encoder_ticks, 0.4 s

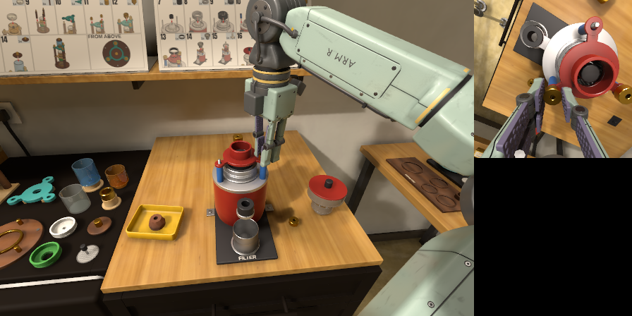R joints 68 119 -66 98 -57 106 98, 648 -68 206, 0 0 -100, 83 56 0, 23. Torso joints 619. Base. Head -1 35. Camera 244 -2 475, 82 -1 -57, -2 -100 0
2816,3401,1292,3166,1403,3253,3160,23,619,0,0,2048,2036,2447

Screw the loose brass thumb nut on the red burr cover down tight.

2823,3414,1284,3167,1412,3244,3734,14,618,0,0,2048,2035,2446
